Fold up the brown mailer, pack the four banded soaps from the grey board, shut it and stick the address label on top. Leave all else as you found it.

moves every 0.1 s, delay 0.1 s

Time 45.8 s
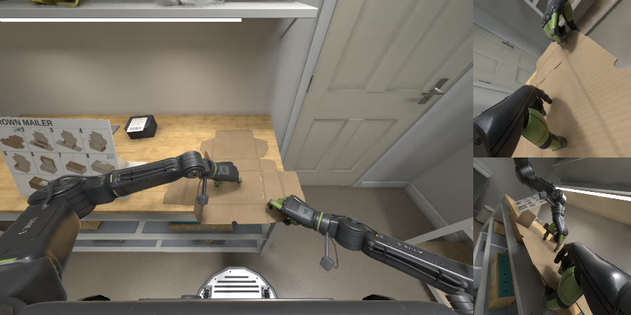C548 R534637308452582532432442546029t516516607i516577608m506544574r490540566l478539559e628584239 L491636337495596527402500481052t514500625i515410626m506456574r490459566l478461560e402584292 E500548

R489473502 Lt502485500i501510500m500500497r500500497l501500497
R483474502 Lt502477500i501519500
R477478501 Lt503476500i502519500m500500497r500500497l501500497
R471484501t499501499 Lt503480500i502514500m500500497r500500497l501500498
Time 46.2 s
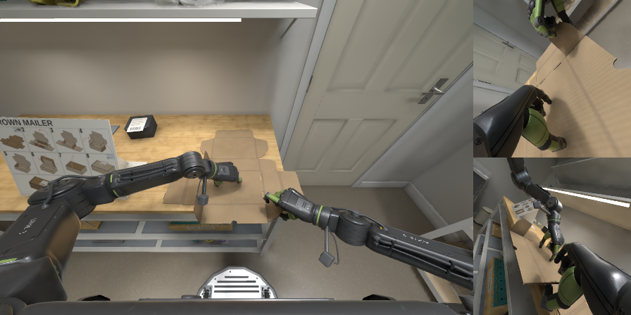C548 R528626308452582533432442546029t516516607i516577608m506544574r490540566l478539559e630578245 L491636337495596527402500481050t512499624i514412625m506456572r490460564l479461557e401584292 E500548

R467492501 Lt504487500i502509500m500500497l500500498
R466500501t500501499 Lt505492500i502505500m500500497r500500497l500500498
R467509501t501500499 Lt505496501i502502501m500500497l500500498
R471517502 Lt505498501i502500501m500500497r499499498l500499498
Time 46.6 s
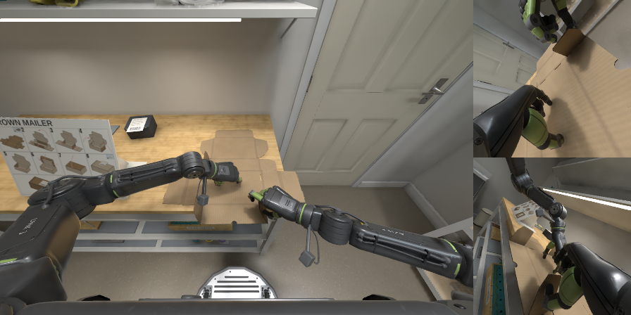C548 R515624308452582532432442545028t515517606i516577608m506544574r490540566l478539559e625584254 L492636337495596527402501481043t510493624i514415625m506456568r491460560l479461555e401584292 E500548

R478522502t501500500 Lt505499501i502499500m500500499l500499499
R485522501 Lt504501501i501498500m500500501r500499501l500499501
R495510496t501499500 Li501498500m500500503r500500502l500500502
R505490489 Li501497500m500500503r500500503l500501503
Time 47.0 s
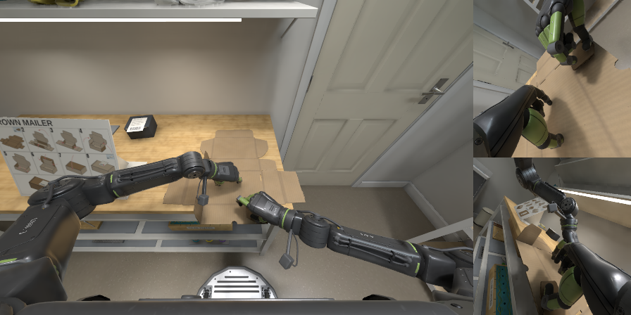C548 R507632307452582532432442545028t515517606i516577608m506544574r490540566l478539559e618596257 L492636337495596527402501481043t510493624i514414625m506456567r490459560l478459554e401584292 E500548

R505486487503502497500t502499500 Lt504502500m500500503r500500503
R497493488509504493500 Lm500500503l501501502
R490501494512505490500 Lr500500502
R489503502513505489500t499500500 Lt505503501l501500501
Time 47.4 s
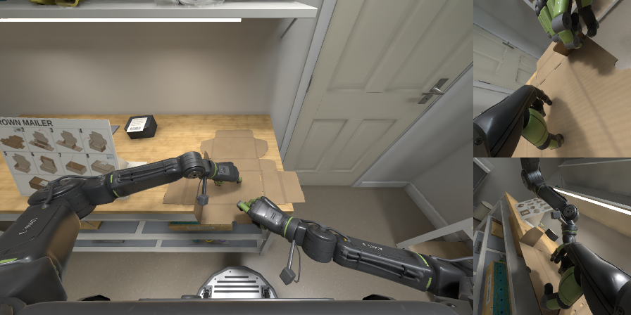C548 R508628302459581541430443543028t517517607i516577608m506544574r490540566l478539559e619596253 L492636337495596527402501481043t510493624i514414625m506456571r490459563l479461557e401584292 E500548

R490503504514505489500e482521501 L495518500m500500501l500500501
R490503501514505489500 Li501497500
R489513494510504492500 Lm500500501
R488529486 Lr500500501
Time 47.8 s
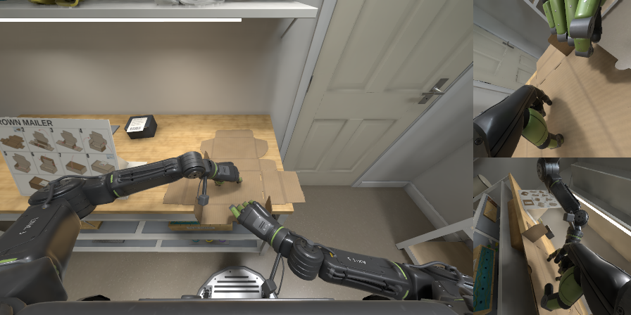C548 R504629303475576560425446537028t516517607i516577608m506544574r490540566l478539559e611606252 L492636337495596527402500481043t510493624i514414625m506456572r490459564l479461558e402584292 E500548

R489530495
R491518518
R494502527
R497491518
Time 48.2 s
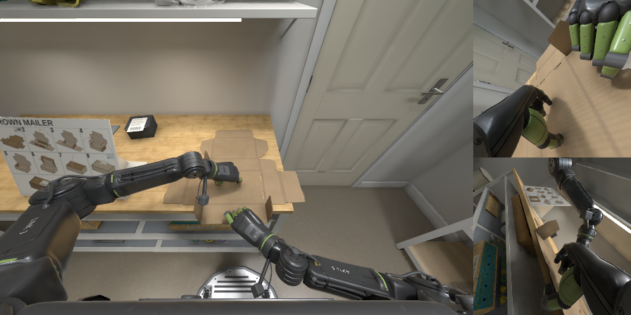C548 R500639304477576561424447537028t516517607i516577608m506544574r490540566l478539559e605612248 L492636337495596528402500481043t510493624i513414625m506456573r490459565l479461558e402584293 E500548

R499482509
R499474510 L495519500
R499471516e502490524
R499472522t497502499e501489528
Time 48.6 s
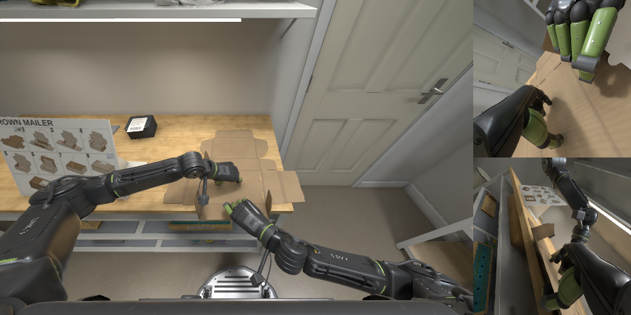C548 R500631308477576561424447538030t518515608i516577608m506544574r490540566l478539559e604611254 L492636338495596528402500481043t510493624i513414625m506456573r490459565l479461558e402584293 E500548

R499478525t496502499e500489526
R499484527e499490523
R500493515t496502499e500495511
R500503494t496503499e501502494
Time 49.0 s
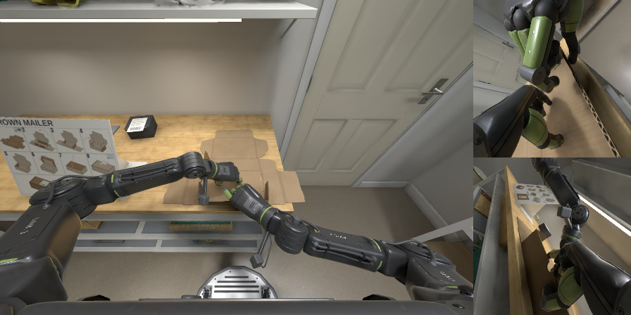C548 R499624317477576561424447538030t518515607i516577608m506544574r490540566l478539559e604607264 L492636337495596528402500481043t510494624i513414625m506456573r490459565l479461558e402584293 E500548

R500506486
R500503493t497502499
hold
Rt498501499
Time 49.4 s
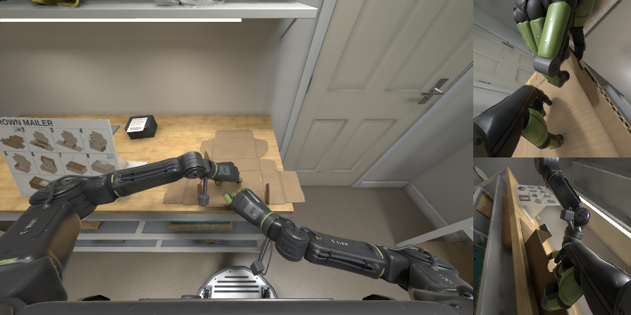C548 R499625312477576561424447537028t515517607i516577608m506544574r490540566l478539559e605608261 L492636337495596528402500481043t510494624i513414625m506456573r490459565l479461558e402584293 E500548

hold
R502491507498499500500
R506477515496498500500
R511471519493496501500t499500499
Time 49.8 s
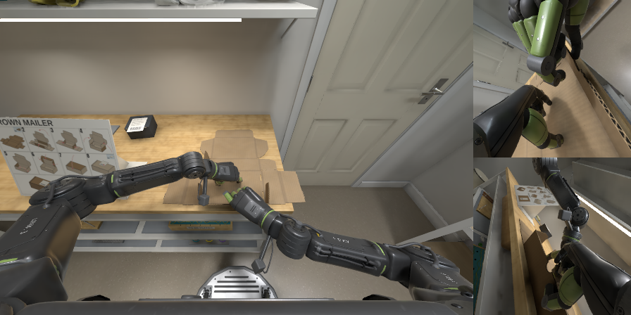C548 R500623313476577559424447538028t515517607i516577608m506544574r490540566l478539559e605607262 L492636337495596528402500481043t510493624i513414625m506456573r490459565l479461558e402584293 E500548

R515474518489493502500
R517478511485491502500
R518481502483490502500t501499501
R519484493483490502500
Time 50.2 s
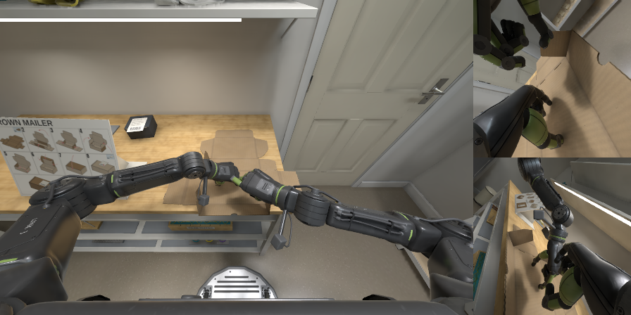C548 R506613318469585543421452538027t514518606i516577608m506544574r490540566l478539559e614591272 L492636337495596527402500481044t510494624i513415625m506456573r490459565l479461558e402584292 E500548

R520486487484489501500
R521491491487489500500t501499500e520450495
R521497503491490498500e514455498
R522501512493492497500e507467499
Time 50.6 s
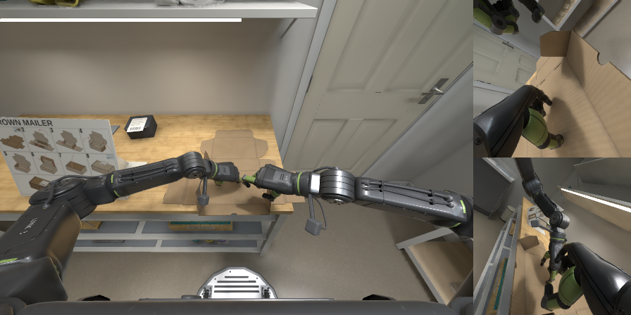C548 R515608313464591520415459534029t516517607i516577608m506544574r490540566l478539559e624570271 L492636337495596528402500481044t510494624i513415625m506456573r490459565l479461558e402584292 E500548

R524503516494491495500e504485497
R529506517496489493500e503500494
R533509517497486492500e501503497
R538511520497485492500
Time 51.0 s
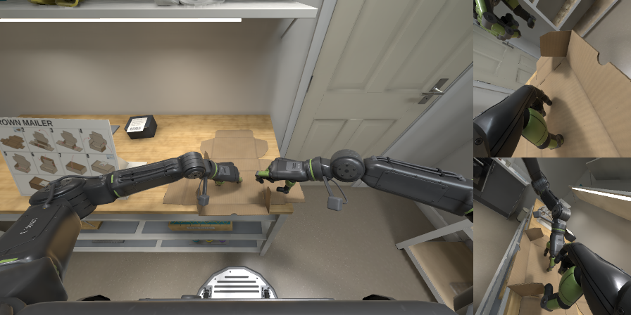C548 R528610319470595510408469524029t516516607i516577608m506544574r490540566l478539559e626562270 L492636337495596528402500481044t510494624i513415625m506456573r490459565l479461558e402584292 E500548

R541512523497484492500
R543515523498484494500
R543517524499486498500
R541521524499489503500
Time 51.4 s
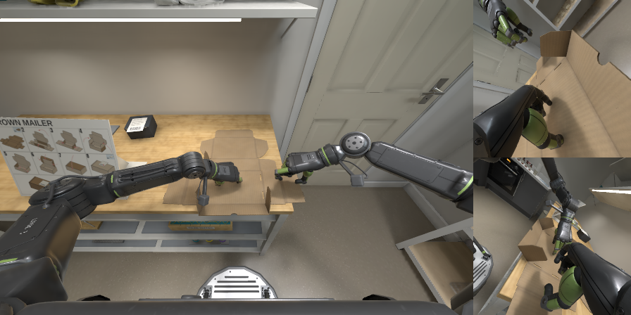C548 R546616328478598501403478504029t516516607i516577608m506544574r490540566l478539559e625563271 L492636337495596527402500481044t510494624i513415625m506456573r490459565l479461558e402584292 E500548

R537525523500492508500
R530529519500496512500
R522530515500500513500
R512520509500501509500e493513506
